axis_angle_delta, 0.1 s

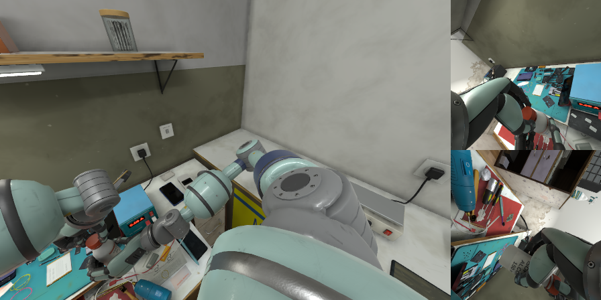R 476 -65 164, 94 22 -27, -27 95 -18, 40, tips 16 16 125, 21 73 125, 4 71 125, -12 68 122. L 483 -64 240, 0 1 -100, -82 -57 -1, 26, tips 16 -24 124, 24 -65 125, 6 -66 125, -10 -40 66. Camera 96 -76 653, 42 -71 -56, -85 -52 1

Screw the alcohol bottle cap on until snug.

right position: 0.0 0.0 0.1; gripper: 2.5; thumb: 0.1 3.3 -0.9; index: -0.1 -1.9 -0.5; middle: 0.1 -1.1 -0.3; ring: 0.0 -0.3 -0.1
left position: -0.1 0.1 -0.1; rotation: 0.01 0.03 -1.00 23.5; gripper: 0.8; thumb: 0.2 -3.1 -1.1; index: -0.2 1.5 -0.5; middle: -0.1 1.4 -0.6; ring: 0.0 0.0 -0.3
